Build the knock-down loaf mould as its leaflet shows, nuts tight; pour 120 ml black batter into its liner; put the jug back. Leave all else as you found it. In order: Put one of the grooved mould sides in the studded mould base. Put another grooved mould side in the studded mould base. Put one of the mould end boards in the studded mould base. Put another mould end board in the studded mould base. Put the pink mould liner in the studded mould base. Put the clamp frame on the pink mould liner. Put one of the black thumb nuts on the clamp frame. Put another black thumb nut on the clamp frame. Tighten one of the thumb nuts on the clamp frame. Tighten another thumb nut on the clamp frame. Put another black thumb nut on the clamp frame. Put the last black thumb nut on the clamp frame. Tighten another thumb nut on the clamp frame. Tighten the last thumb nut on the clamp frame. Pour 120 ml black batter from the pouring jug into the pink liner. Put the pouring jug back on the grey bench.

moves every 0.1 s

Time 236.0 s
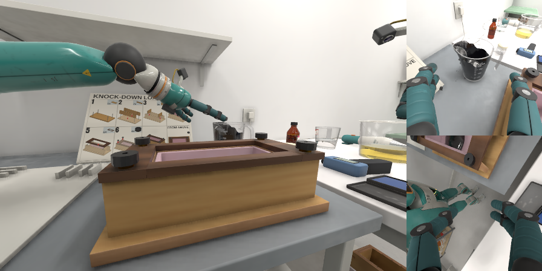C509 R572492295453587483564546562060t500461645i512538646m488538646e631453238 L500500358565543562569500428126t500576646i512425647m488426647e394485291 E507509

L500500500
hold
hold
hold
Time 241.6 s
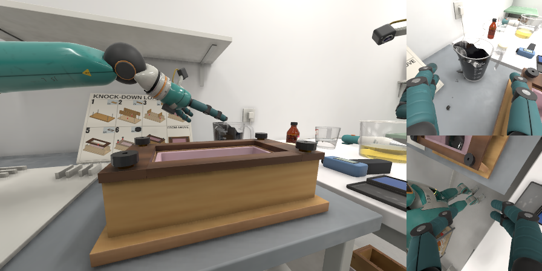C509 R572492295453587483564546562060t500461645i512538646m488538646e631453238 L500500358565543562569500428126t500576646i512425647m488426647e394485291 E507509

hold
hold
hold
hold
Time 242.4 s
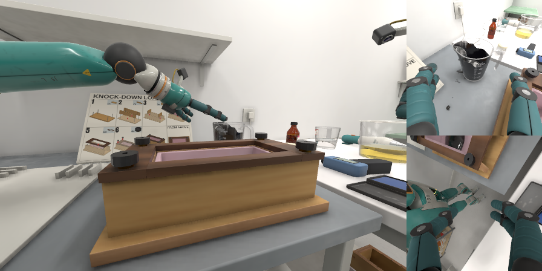C509 R572492295453587483564546562060t500461645i512538646m488538646e631453238 L500500358565543562569500428126t500576646i512425647m488426647e394485291 E507509

hold
hold
hold
hold
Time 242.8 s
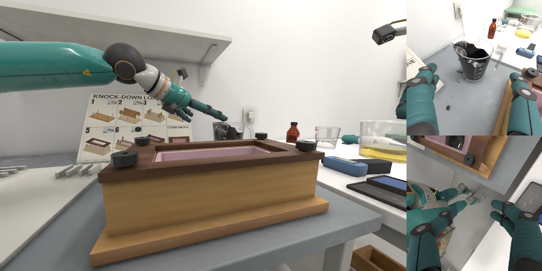C509 R572492295453587483564546562060t500461645i512538646m488538646e631453238 L500500358565543562569500428126t500576646i512425647m488426647e394485291 E507509

hold
hold
hold
hold
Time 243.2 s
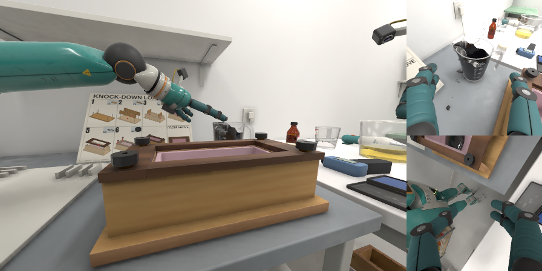C509 R572492295453587483564546562060t500461645i512538646m488538646e631453238 L500500358565543562569500428126t500576646i512425647m488426647e394485291 E507509

done
